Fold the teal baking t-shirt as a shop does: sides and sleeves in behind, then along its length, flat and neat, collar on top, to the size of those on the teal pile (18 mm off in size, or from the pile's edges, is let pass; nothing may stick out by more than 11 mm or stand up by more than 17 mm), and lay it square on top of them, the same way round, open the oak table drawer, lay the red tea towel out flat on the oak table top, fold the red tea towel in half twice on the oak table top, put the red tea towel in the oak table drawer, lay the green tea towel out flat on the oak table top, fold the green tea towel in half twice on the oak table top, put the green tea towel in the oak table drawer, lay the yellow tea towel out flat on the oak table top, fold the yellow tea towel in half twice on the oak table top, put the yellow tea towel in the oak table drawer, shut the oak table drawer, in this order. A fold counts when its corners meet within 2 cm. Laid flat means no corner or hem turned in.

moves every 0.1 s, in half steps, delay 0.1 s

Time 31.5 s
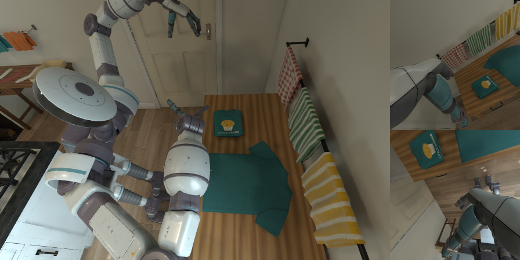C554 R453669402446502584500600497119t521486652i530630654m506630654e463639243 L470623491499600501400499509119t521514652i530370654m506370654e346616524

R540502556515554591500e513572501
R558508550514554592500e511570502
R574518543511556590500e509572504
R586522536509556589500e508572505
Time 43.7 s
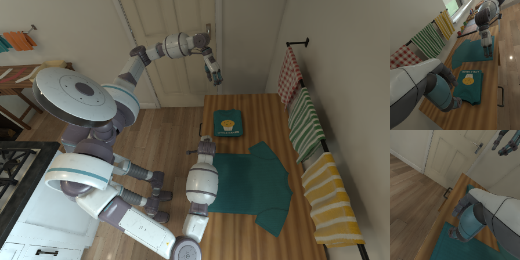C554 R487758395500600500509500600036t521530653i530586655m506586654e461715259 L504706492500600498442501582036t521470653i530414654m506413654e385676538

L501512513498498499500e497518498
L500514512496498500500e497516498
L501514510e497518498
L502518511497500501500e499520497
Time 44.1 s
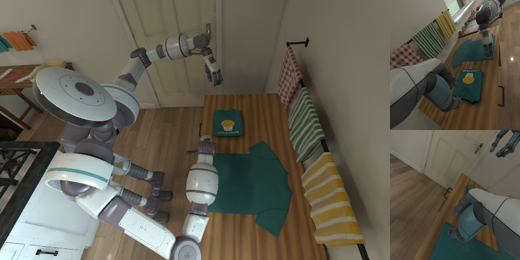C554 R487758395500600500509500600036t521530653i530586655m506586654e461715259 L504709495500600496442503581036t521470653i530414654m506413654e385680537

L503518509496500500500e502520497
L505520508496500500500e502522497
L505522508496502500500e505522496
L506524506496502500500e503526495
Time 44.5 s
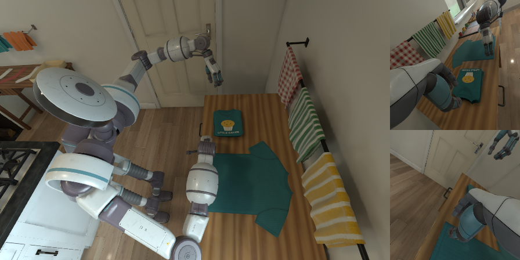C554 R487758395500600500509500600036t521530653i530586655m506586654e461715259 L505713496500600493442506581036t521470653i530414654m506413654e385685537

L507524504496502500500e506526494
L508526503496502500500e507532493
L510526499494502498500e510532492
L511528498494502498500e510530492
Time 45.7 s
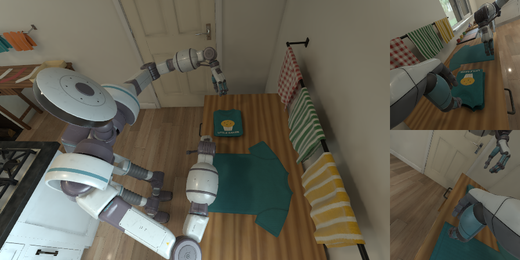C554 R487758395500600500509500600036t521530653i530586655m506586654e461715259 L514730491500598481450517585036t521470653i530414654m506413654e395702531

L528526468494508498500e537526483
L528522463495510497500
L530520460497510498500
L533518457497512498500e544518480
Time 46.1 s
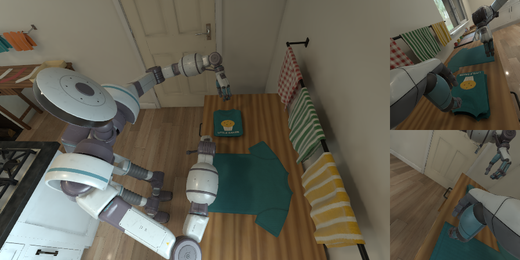C554 R487758395500600500509500600036t521530653i530586655m506586654e461715259 L520736483500597477456521587036t521470653i530414654m506413654e402708527

L534516455497512498500e545514482
L535514453498512496500e546514480
L534512451498512496500e547512478
L535508449498512496500e547508478
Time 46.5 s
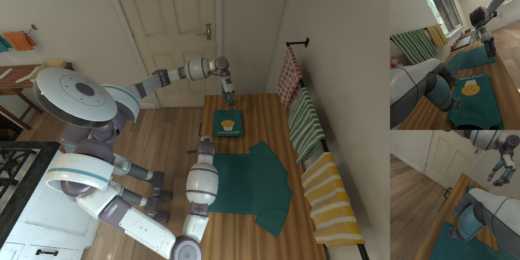C554 R487758395500600500509500600036t521530653i530586655m506586654e461716259 L527739473499597475465523591036t521470653i530414654m506413654e413712523

L535506446498512496500e550506478
L535504446499512497500e550502478
L535502446500514496500e551498476
L535502446500514496500e551496476
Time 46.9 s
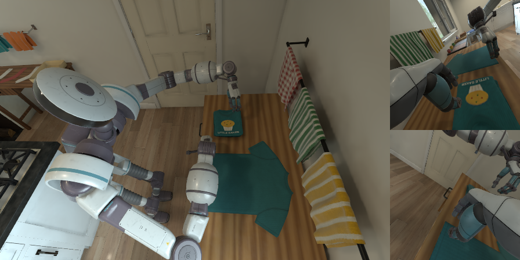C554 R487758395500600500509500600036t521530653i530586655m506586654e461715259 L535741460498597474476525594036t521470653i530414654m506413654e427713516

L535500446501512498500e551494476
L534498448503510499500e551492476
L534496448504510498500e550488475
L531494448504510498500e550484475
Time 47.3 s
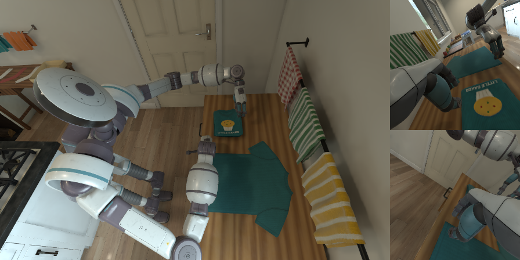C554 R487758395500600500509500600036t521530653i530586655m506586654e461715259 L542741450497597476483524596036t521470653i530414654m506413654e435712512

L530492450504510498500e547482475
L529494452504510498500e547482475
L529492455506510499500e547478475
L528490456507508497500e543476478
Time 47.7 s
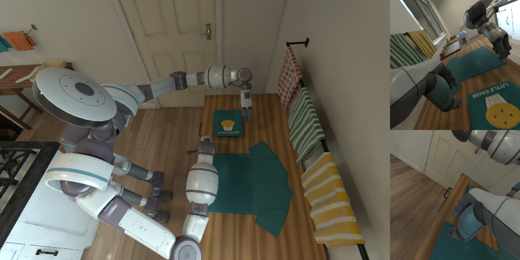C554 R487759395500600500509500600036t521530653i530586655m506586654e461715259 L549740439496598480492520598036t521470653i530414654m506413654e449707505

L526488460507508497500e540476478
L525488461507508497500e538476477
L523488465507508497500e538474477
L522486469507506497500e535472479
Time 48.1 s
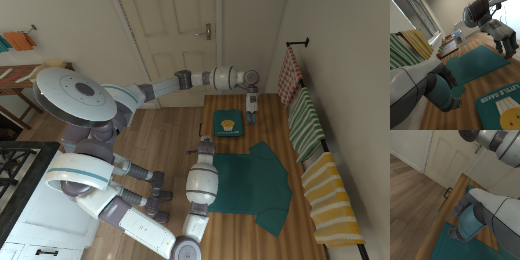C554 R487758395500600500509500600036t521530653i530586655m506586654e461715259 L554738431496599484498516599036t521470653i530414654m506413654e455703501

L521486471508506498500e532472480
L520484472508506498500e529472481
L518484476507506497500e528474482
L517486478507506497500e525474483
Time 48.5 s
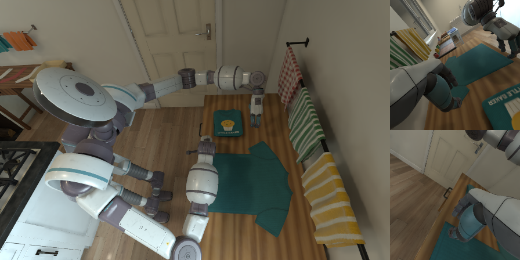C554 R487758395500600500509500600036t521530653i530586655m506586654e461715259 L559735426497599490502510599036t521470653i530414654m506413654e463697497

L516488482507504497500e521474485
L514486485507502497500e518478488
L511486486507504497500e518478488
L511488486506504499500e518478488
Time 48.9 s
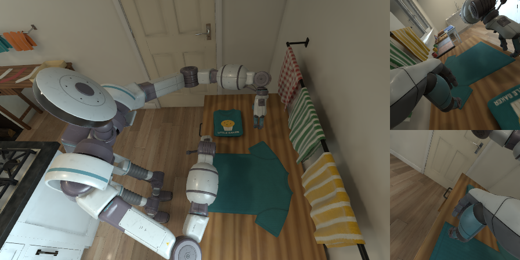C554 R487758395500600500509500600036t521530653i530586655m506586654e461715259 L562732422498600495506505600036t521470653i530414654m506413654e467692493

L512488489504502498500e514480490
L510490492504502498500e510484492
L506492494504502498500e509486494
L506494494503502499500e510490492
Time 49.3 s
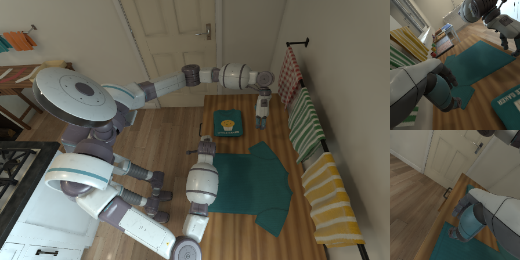C554 R487758395500600500509500600036t521530653i530586655m506586654e461715259 L564730420500600498508502600036t521470653i530414654m506413654e471688491

L505494496503502499500e506490494
L503496495
hold
hold
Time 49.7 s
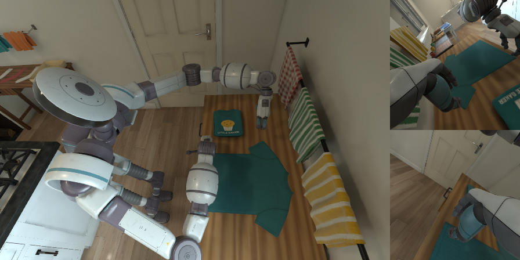C554 R487758395500600500509500600036t521530653i530586655m506586654e461715259 L565729419500600500509500600036t521470653i530414654m506413654e472686489

hold
L508514495
R500504500 L516532489
R502508501 L524550482
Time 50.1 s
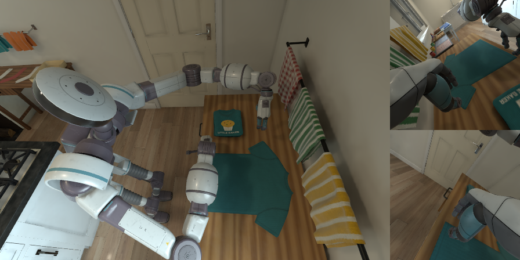C554 R487759395500600500509500600036t521530653i530586655m506586654e461715259 L567732418500600500509500600036t521470653i530414654m506413654e473687487

R503510499 L530560479
R500510500 L530566479
R500512500 L526564481e516518468
R500514500 L521560485e514516471
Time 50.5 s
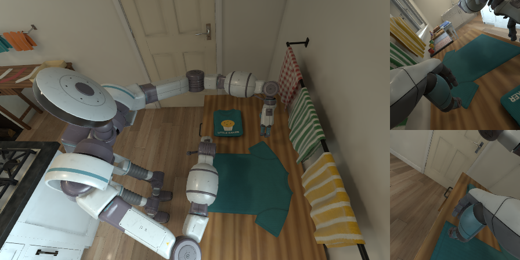C554 R487761395500600500509500600036t521530653i530586655m506586654e461716259 L572744414499600500509501600036t521470653i530414654m506413654e476691481

R500514500 L518560488e511520472
R502514501 L515558491e506522475
R501516503 L510558492e504522479
R500518500 L509554494e502520482
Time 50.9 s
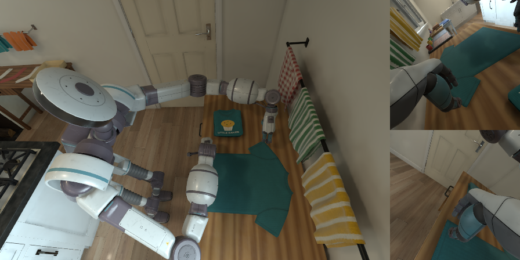C554 R487764395500600500509500600036t521530653i530586655m506586654e460718259 L576758412499600500509500600036t521470653i530414654m506413654e479697473

R500520500 L506550494
R500522500 L502544497
R500518500 L501536498
R498514499 L502526501
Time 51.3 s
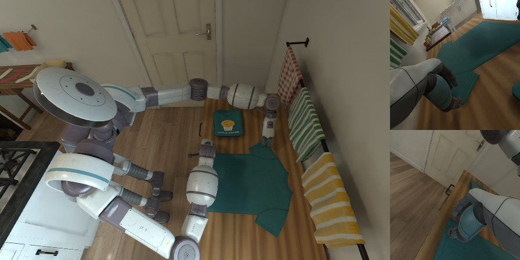C554 R487768395500600500509500600036t521530653i530586655m506586654e459720259 L577767411500600500509500600036t521470653i530414654m506413654e480700471

R500510500 L500518500
R500506500 L500510500
L500504500
hold
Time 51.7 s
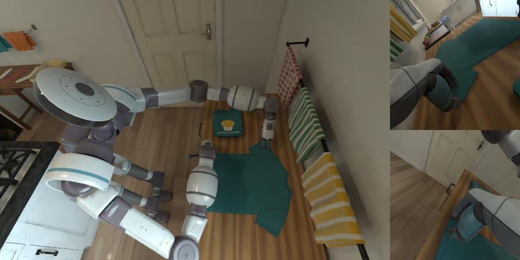C554 R487770395500600500509500600036t521530653i530586655m506586654e458721259 L577770411500600500509500600036t521470653i530414654m506413654e480702469

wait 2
R500502500 L500502500
R500504500 L500506500
R500506500 L500508500
R500506500 L500506500
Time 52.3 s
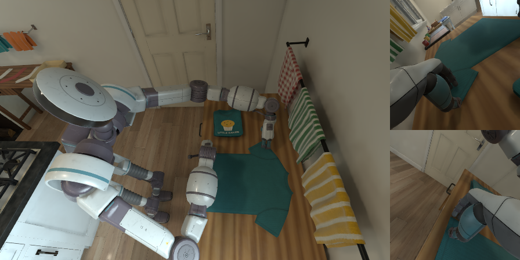C554 R487771395500600500509500600036t521530653i530586655m506586654e458721259 L577771411500600500509500600036t521470653i530414654m506413654e480702469

R500504500 L500504500
R500504500 L500506500
R500506500 L500506500
L500506500
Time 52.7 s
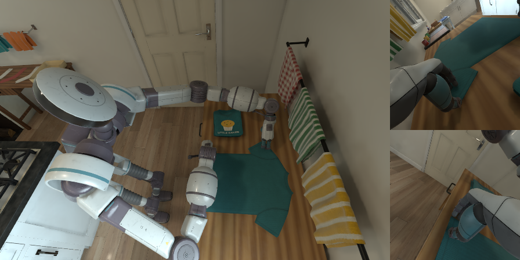C554 R487771395500600500509500600036t521530653i530586655m506586654e458721259 L577772411500600500509500600036t521470653i530414654m506413654e480703469

R500506500 L502506501
L502506501
hold
Rt501500500
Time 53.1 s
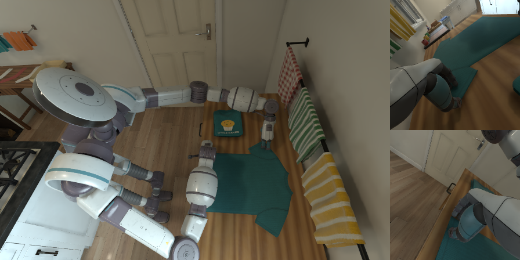C554 R487771395500600500509500600036t521530653i530586655m506586654e458722260 L577773411500600500509500600036t521470653i530414654m506413654e480703468

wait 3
L500502500
L500506500
L500506500
L501506498
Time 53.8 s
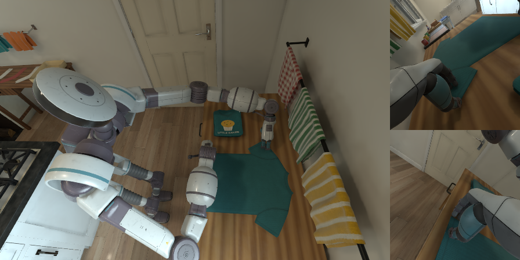C554 R487771395500600500509500600036t521530653i530586655m506586654e458721260 L577774411500600500509500600036t521470653i530414654m506414654e480703468

L500508500m499500500
hold
Li500499501
Lm500500501
hold
Li500498500
Rt501501500 Lm500499500
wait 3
Li500498500
Li500497501
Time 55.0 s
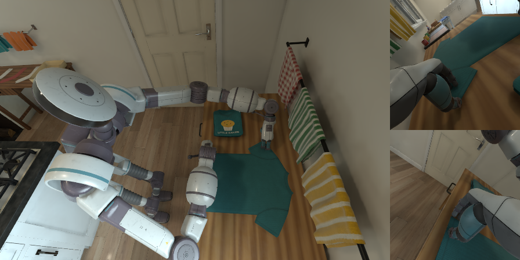C554 R487771395501600500509500600036t521530653i530586655m506586654e458721260 L577774411500600500509500600036t521470653i530414655m506414654e479704468

L500506500t501501500
Rt501502500i500498500m500499500 Lt500499500i500499500m500501500
R501506498i500497499m499500500 L501506498t500496500i500502500
R500506496t501508499i500494499m500498500 L500508496t501487497i500508498m500504499
R500506496t500503500i500498500m500498500 L500506496t502476493i500515496m500508497
R500506496t501505499i500497500 L500506496t503467488i500522493m500511496
R499504497t502518495i500489497m500494498 L500506496t503475491m501509498
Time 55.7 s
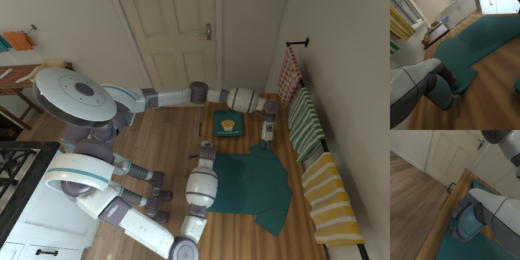C554 R487772394500600500509500600029t521533653i530581654m506584654e458721259 L577774410500600500509500600010t523453649i530425652m506420652e480704468

R499504497t503530490i500481493m500490496 L500504496i500511497m501507499
R499504494t503531489i500481493m500489497 L500504496t502485494i499513496m500505499
R499504494i500487495m500492498 L499504494t502484494i499515495m500505499
R500504496m500495499 L500506493i499515496m500504500
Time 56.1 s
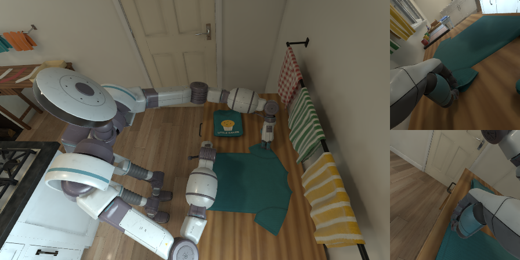C554 R487772393500600500509500600000t523552648i530570651m506575651e457722258 L577774409500600500509500600000t523446648i530428652m506428651e480704467

R500506496t502516493i499485495m500496499 L499506494t501488496i500513496m500502501
Rt502514495i499486496m500497500 L499508497t501492498i500511497m500500501
R501506498t502510497i499488497 Lt500497500i500507498m500499501
Rt501506499i499491498m500499501 Lt500500501i500505499m500498501
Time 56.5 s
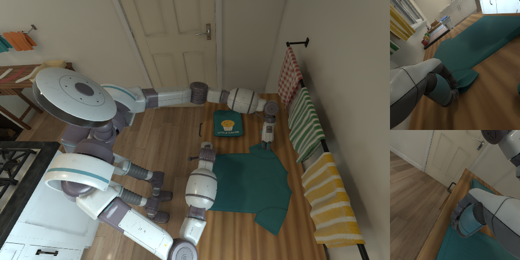C554 R487772393500600500509500600000t522554648i530570652m506571651e457722257 L577774408500600500509500600000t523447649i529428653m506431651e480704467

Rt501502501i499494499m500500502 Lt500503502i500503500m500498502
Rt501499501i500496499m500501501 L500508500t500504502i500501501m500498502
Rt501497502i500497500m500501501 Lt500504502i500499501
Rt501496502i500498500
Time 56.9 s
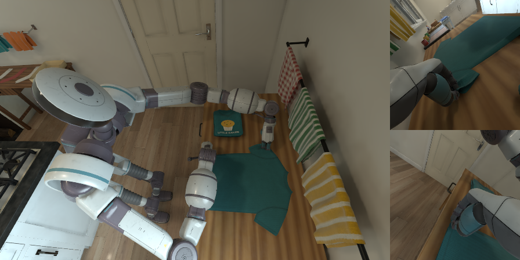C554 R487772393500600501509499600000t521551650i530569654m506572653e457722257 L577774408500600499509500600003t522452652i529430653m506429653e480704467

Li500499501
Rt501497501i500499500m500500501
Rt501496502i499500500 Lt500501501
Ri500501500 Lt500501500
R501508498t501495501m500501500 Lt500502500i500498500
Rt500494502i500501501m500499501 L502508501i500499501
R501506498t500497501m500500501 Lt500499500i500499500
Rt501503500i500497499m500498500 Lt501493499i500503500m500501500
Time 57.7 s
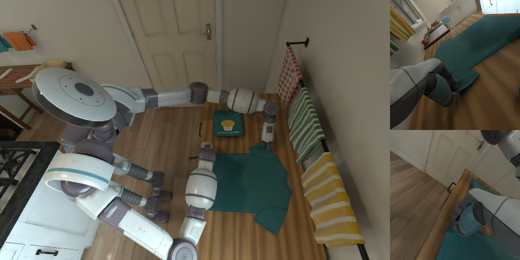C554 R487772393501600500509500600001t521550651i530570654m506572654e457722257 L577774408500600499509501600005t521454652i529430654m506428654e480704467

Rt502510497i500493497m500496498 L499506502t501486496i500507498m500503499
R501506498t502512497i500491497m500495498 Lt502482493i500511496m500505498
Rt503521492i499485494m500493497 Lt503472488i500518492m500508496
Rt504529487i499479491m501491496 L502506501t504470486i499520491m500508496
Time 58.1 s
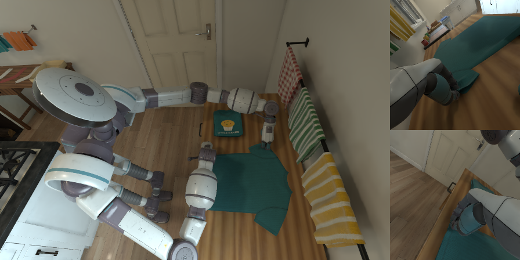C554 R487772392501600500509500600000t521551651i530569654m506569653e457722257 L576774408500600500509500600000t522450652i530431654m506431653e480704467

Rt504529486i499478490m501491496
R502504501t505529486 Lt504471486i499521491
Rm500491496
Lt506470486
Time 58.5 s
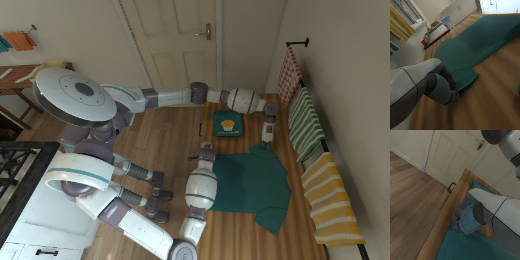C554 R487772392500600500509500600000t519554651i526568654m506568653e457722257 L576774408500600500509500600000t520448651i528431654m506434651e480704467

Li500522490m501506498
hold
hold
R501500498 L498502499
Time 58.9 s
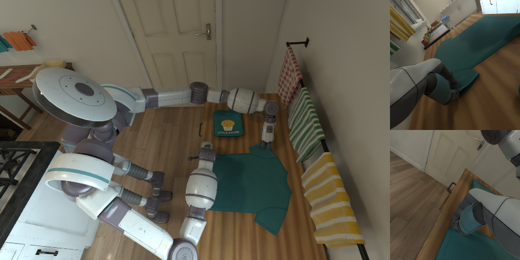C554 R487772392500600500509500600000t519554651i526568654m505568653e457722257 L577774408500600500509500600000t521447651i532432654m506434652e480704467

R500496496 L499494497
R500490496 L499486494
R500484496499500502500 L498476492
R499482494 L498472492
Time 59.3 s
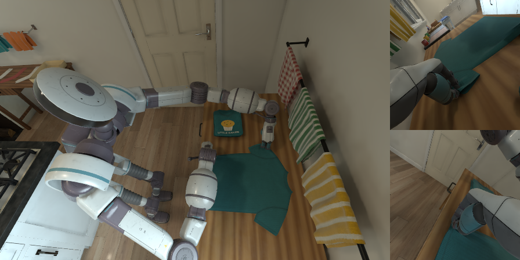C554 R487771392500600500509500600000t519554651i526568654m505568653e457721257 L577773408500600500509500600000t521447651i532432654m506434652e480703468

R499482494 L500472493
R500484496 L499478494502498501500
R501484498 L499482494
R499488497 L498486496500500500500
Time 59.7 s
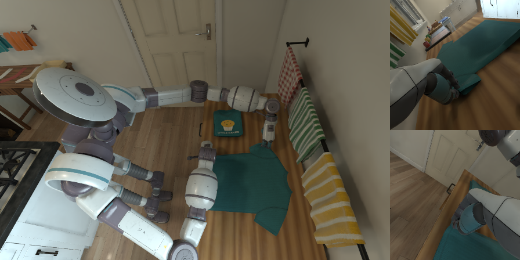C554 R487767391500600500509500600000t519554651i526568654m505568653e458719256 L576766406500600501508499600000t521447651i532432654m506434652e480701469

R498492499 L499490497
hold
hold
Lm500507497
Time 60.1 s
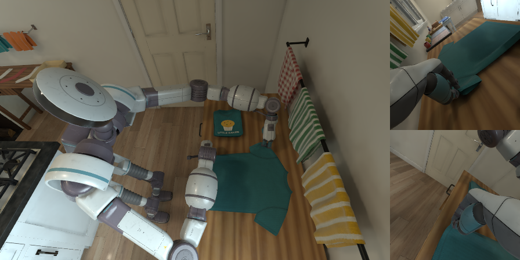C554 R486765390500600500509500600000t519554651i526568654m505568653e458718256 L576764405500600500509500600000t521447651i532432654m506434652e480701469

L500500500
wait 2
R499498497502500501500 L499494497
R500496493504500500500 L498486492503500499500
R499494490507500500500 L498476484506500499500
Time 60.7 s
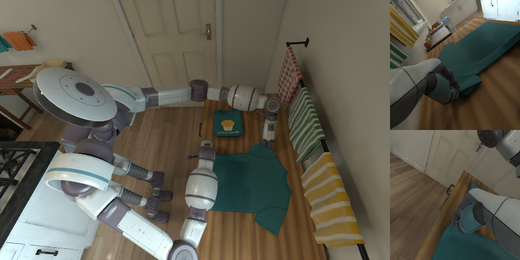C554 R486765390499600501509499600000t519554651i526568654m505568653e458718255 L576764405500600500509500600000t521447651i532432654m506435652e480701469

R499492487508502498500 L498470477507500500500
R500492486510502499500 L498468473507500500500e512476493
R500492486510500499500 L498470470
R498494484510500499500 L498472470504500500500
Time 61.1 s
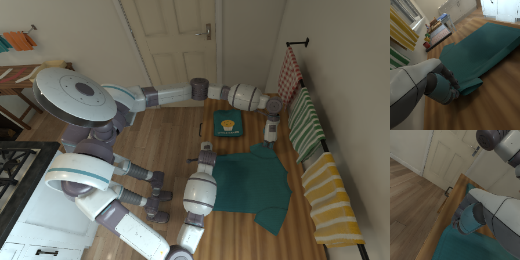C554 R486763387500600508509492599000t519554651i526568654m505568653e453719250 L576756399501600506509494599000t521447651i532432654m506435652e482696468

R498496484510500499500 L496474469507500500500
R498498484510500499500 L497476465507500500500
R501496484513500499500 L496476462507500500500
R500496486513500499500 L495478459510500499500
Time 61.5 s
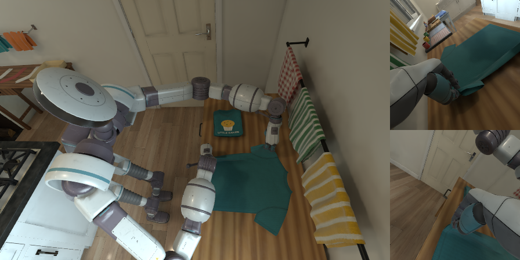C554 R486762385501599515509485598000t519553651i526568654m505568653e449720245 L575752393501599510509490599000t521447651i532432654m506435652e484694466

R499498483513500499500 L496478455510500499500
R498498484513500499500 L496478450510500499500e517476470
R499498483512500500500t507529486 L495478449510500499500
R496498483512500500500 L495482449511500498500
